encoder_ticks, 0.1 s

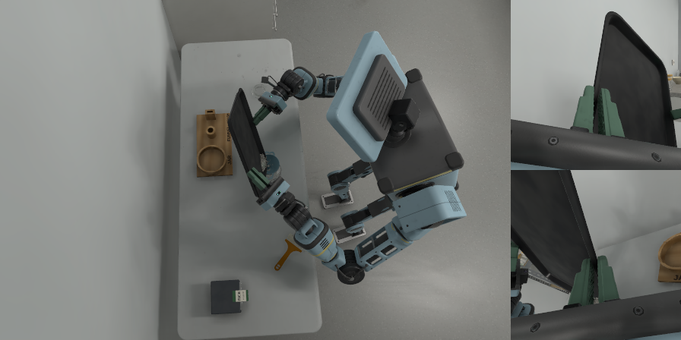R joints 34 32 11 139 -123 62 34, 495 -251 308, 83 52 -18, 33 -74 -59, 7. L joints 69 19 -35 112 -126 24 -23, 565 -15 410, 52 -81 28, -74 -59 -31, 8. Torso joints 407. Base. Camera 649 393 1562, -8 -34 -94, -97 25 -1
2435,2414,2176,3627,647,2755,2435,7,2829,2259,1652,3326,616,2326,1791,8,407,0,0,2048

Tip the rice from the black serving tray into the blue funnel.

2384,2399,2200,3633,684,2694,2368,0,2811,2246,1655,3367,566,2339,1782,0,407,0,0,2048
